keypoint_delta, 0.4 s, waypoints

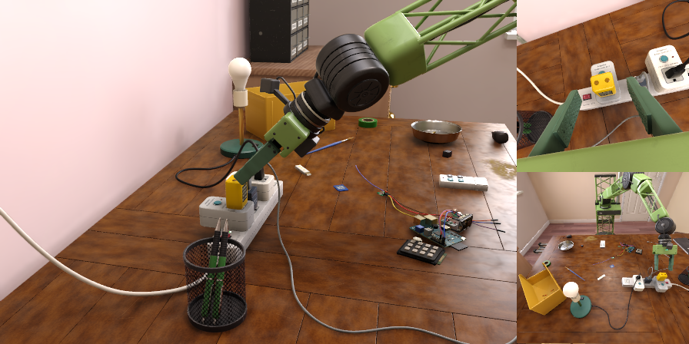R -22 313 809, -66 72 21, 30 0 95, 68. Base. Camera 453, -1 37 93, 100 2 0

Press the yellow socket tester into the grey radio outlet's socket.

R529458490498500496504500505 B500499500
